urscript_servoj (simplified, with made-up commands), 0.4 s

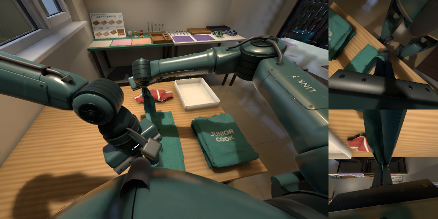R joints 97 14 -103 90 -130 69 -106, 598 -1 980, 71 3 -70, -19 97 -15, 4. L joints 118 25 -109 134 118 -49 123, 218 1 985, -24 -30 -92, -48 86 -15, 3. Torso joints 378. Base. Head -10 46. Camera 109 -14 1307, 68 -12 -72, -17 -99 0
right: servoj([1.6885, 0.2470, -1.8058, 1.5788, -2.2702, 1.2070, -1.8539])
right: rq_move(247)
left: servoj([2.0602, 0.4306, -1.9039, 2.3405, 2.0558, -0.8488, 2.1480])
left: rq_move(248)
set_torso([0.378])
set_base([0.000, 0.000, 0.0000])
set_head([-0.1734, 0.8045])

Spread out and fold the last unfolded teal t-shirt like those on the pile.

right: servoj([1.6027, 0.1172, -1.8272, 1.4533, -2.3302, 1.1684, -1.7962])
right: rq_move(255)
left: servoj([2.0345, 0.5153, -2.0527, 2.4092, 1.9363, -0.8302, 2.1065])
left: rq_move(241)
set_torso([0.377])
